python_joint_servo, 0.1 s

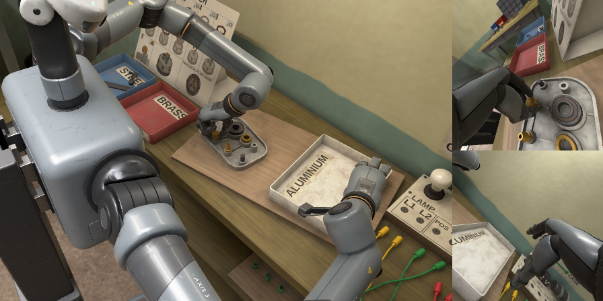R joints -17 86 -2 114 -55 10 128, 540 -289 195, 49 19 -85, 73 45 52, 96, tips 17 -13 122, 29 106 123, 6 107 125, -18 107 121. L joints 81 46 -96 89 -85 102 5, 442 157 57, 0 2 -100, 61 -79 -1, 18, tips 16 -26 123, 25 -63 125, 6 -59 125, -14 -43 56. Torso joints 763. Camera -60 -655 969, 39 58 -72, 84 -54 2
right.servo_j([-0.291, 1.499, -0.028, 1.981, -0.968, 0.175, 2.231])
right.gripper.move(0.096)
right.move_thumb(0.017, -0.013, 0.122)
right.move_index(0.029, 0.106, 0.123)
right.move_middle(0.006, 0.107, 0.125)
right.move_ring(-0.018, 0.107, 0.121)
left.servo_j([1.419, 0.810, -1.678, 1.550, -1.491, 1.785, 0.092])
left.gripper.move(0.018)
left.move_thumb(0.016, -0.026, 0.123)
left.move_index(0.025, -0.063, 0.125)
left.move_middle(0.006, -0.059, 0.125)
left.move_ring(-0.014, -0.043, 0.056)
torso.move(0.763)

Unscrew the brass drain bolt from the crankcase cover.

right.servo_j([-0.295, 1.499, -0.024, 1.983, -0.968, 0.175, 2.231])
right.move_index(0.029, 0.106, 0.124)
left.servo_j([1.341, 0.844, -1.617, 1.454, -1.316, 1.755, 0.385])
left.gripper.move(0.003)
left.move_thumb(0.018, -0.041, 0.120)
left.move_index(0.024, -0.055, 0.122)
left.move_middle(0.006, -0.052, 0.122)
left.move_ring(-0.013, -0.042, 0.056)
